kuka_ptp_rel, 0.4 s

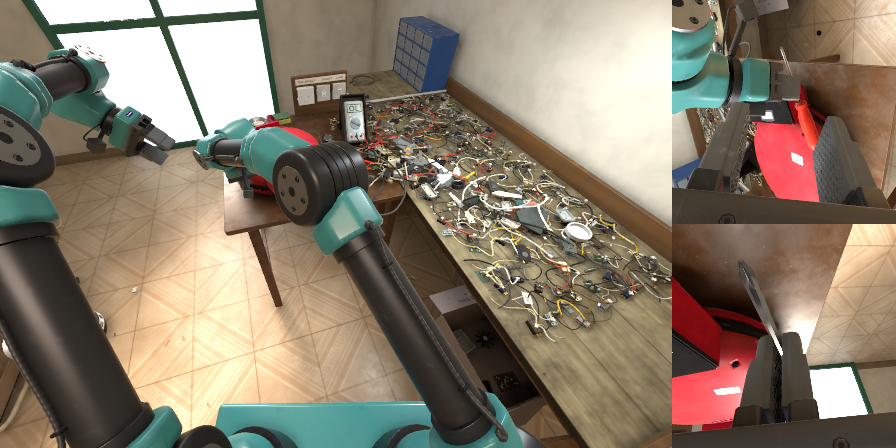R joints -40 69 59 -19 48 20, 707 274 188, 24 22 -94, -51 86 7, 3. L joints 16 36 60 26 95 -21, 641 418 345, -5 -74 -67, 7 67 -74, 48. Camera 48 -1 739, 66 -1 -75, -1 -100 0

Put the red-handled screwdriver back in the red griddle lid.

R: PTP_REL {A1 -1.58, A2 8.09, A3 -2.99, A4 -16.67, A5 -4.68, A6 23.73}
R: GRIP(0.5)
